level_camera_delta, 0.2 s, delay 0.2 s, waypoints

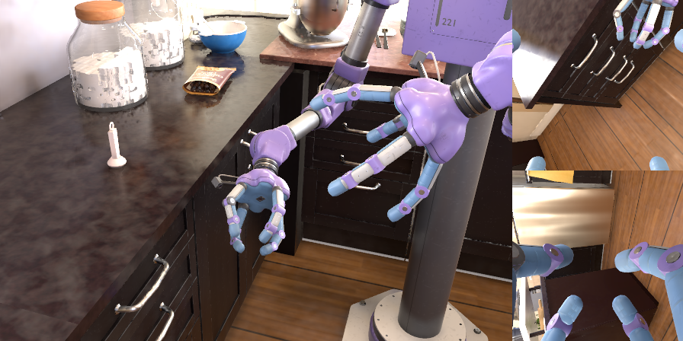R -6 719 927, -16 37 -92, 73 67 14, 67, tips 0 -48 179, 38 0 179, 0 38 179, -38 0 179. L 168 418 753, -69 67 27, 42 7 90, 195, tips 0 110 179, 110 0 179, 0 -110 179, -110 0 179. Camera 1555, 0 51 86, 100 0 0

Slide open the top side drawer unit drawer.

R468541470491518528486t500509500i497500500m500497500r503500500 L500500500500500500500
